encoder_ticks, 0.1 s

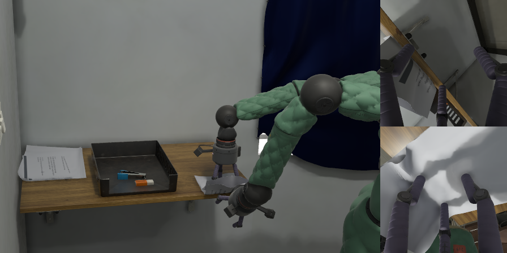R joints -27 44 58 19 -18 69 171, 581 121 862, -1 1 -100, 69 -72 -2, 61. L joints 27 10 50 96 -89 -33 107, 510 192 827, 55 -57 -61, -43 44 -79, 92. Torso joints 181. Camera -119 1610 1591, 47 -83 -30, -86 -50 4
1737,2546,2707,2270,1844,2837,3999,61,2358,2158,2620,3144,1033,1678,3262,92,181

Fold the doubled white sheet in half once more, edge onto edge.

1763,2560,2682,2268,1906,2856,3950,51,2358,2159,2619,3145,1031,1680,3264,92,181
